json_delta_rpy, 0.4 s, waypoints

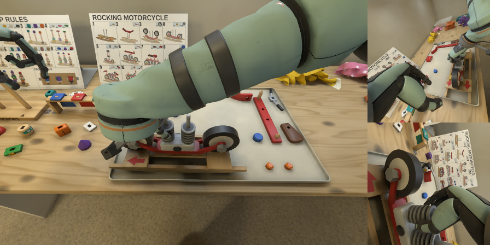R 495 52 137, 9 -38 -92, 94 33 -5, 32, tips 13 15 105, 18 59 105, 3 59 106. L 499 299 285, -25 -24 -94, -71 71 0, 22, tips 13 -15 104, 12 -63 105, 6 -36 62. Base. Head 0 31. Camera 245 3 450, 66 0 -75, 0 -100 0

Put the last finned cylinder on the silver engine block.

{"right": {"position": {"x": -0.1, "y": -0.2, "z": -3.7}, "rotation": {"roll": 0.0, "pitch": 0.6, "yaw": 0.0}, "grip": 0.20, "thumb": {"thumb_x": 0.0, "thumb_y": 10.0, "thumb_z": -2.0}, "index": {"index_x": -1.0, "index_y": -6.0, "index_z": -1.0}, "middle": {"middle_x": 0.7, "middle_y": -4.6, "middle_z": -1.6}}, "left": {"thumb": {"thumb_x": 0.0, "thumb_y": 0.1, "thumb_z": 0.0}, "index": {"index_x": 0.3, "index_y": -0.7, "index_z": 0.0}, "middle": {"middle_x": 0.0, "middle_y": 0.0, "middle_z": 0.1}}, "base": {"forward": 0.0, "left": -0.1, "turn_left": 0.0}}
